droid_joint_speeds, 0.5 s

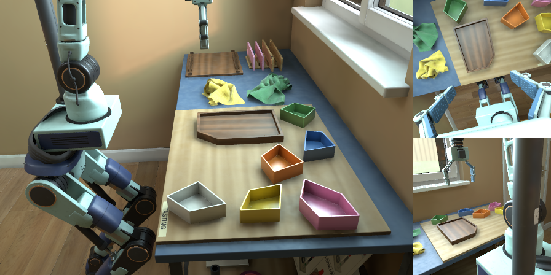R joints 2 3 7 94 0 83 4, 432 28 335, 0 0 -100, 0 -100 0, 138. Torso joints 242. Base. Camera 435 -1119 642, -1 87 -49, 100 -2 -5

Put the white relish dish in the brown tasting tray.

[0.02, -0.01, -0.02, 0.03, 0.00, -0.02, -0.04, 0.28, 0.000, -0.002, -0.001, 0.002]
